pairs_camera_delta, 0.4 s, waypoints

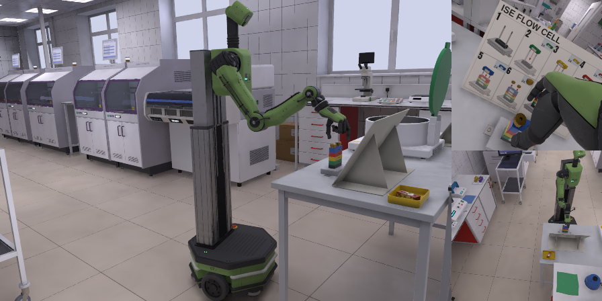R 493 -61 1590, 15 95 28, 73 8 -68, 47, tips 15 4 125, 15 89 125, 7 44 74, -10 40 65. Base. Camera 456, -4 -98 -22

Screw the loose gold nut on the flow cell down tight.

position x=-28 y=-16 z=-1 rotation rx=-8.1 ry=-8.1 rz=+0.8 grip=+14 thumb thumb_x=-1 thumb_y=-12 thumb_z=+0 index index_x=+0 index_y=+12 index_z=+0 middle middle_x=+0 middle_y=+0 middle_z=+0 ring ring_x=+0 ring_y=+0 ring_z=+0 | base forward=+0 left=+0 turn_left=+0.0
